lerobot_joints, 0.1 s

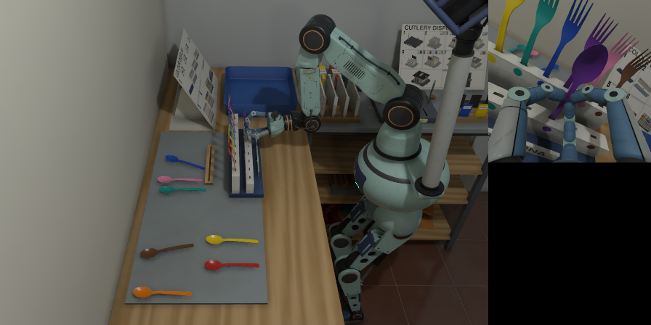R joints 24 48 135 151 92 -93, 514 -115 969, 99 8 -12, 8 -100 1, 7, tips 0 -15 132, 8 5 132, -9 5 131. Torso joints 303. Base. Camera 531 1266 1973, -1 -76 -65, -100 0 2
{"j1.pos": 24.5, "j2.pos": 47.7, "j3.pos": 135.0, "j4.pos": 151.1, "j5.pos": 91.6, "j6.pos": -92.5, "grip.pos": 5, "thumb_x.pos": 0.0, "thumb_y.pos": -15.3, "thumb_z.pos": 132.1, "index_x.pos": 8.1, "index_y.pos": 4.5, "index_z.pos": 131.5, "middle_x.pos": -9.0, "middle_y.pos": 5.2, "middle_z.pos": 131.3, "t1.pos": 302.9, "forward.pos": 0.0, "left.pos": 0.0, "turn_left.pos": 0.0}

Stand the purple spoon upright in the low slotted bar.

{"j1.pos": 24.5, "j2.pos": 47.7, "j3.pos": 135.0, "j4.pos": 151.1, "j5.pos": 91.6, "j6.pos": -92.6, "grip.pos": 6, "thumb_x.pos": 0.0, "thumb_y.pos": -17.3, "thumb_z.pos": 132.1, "index_x.pos": 10.1, "index_y.pos": 5.5, "index_z.pos": 131.5, "middle_x.pos": -11.0, "middle_y.pos": 6.2, "middle_z.pos": 131.3, "t1.pos": 302.8, "forward.pos": 0.0, "left.pos": 0.2, "turn_left.pos": 0.0}
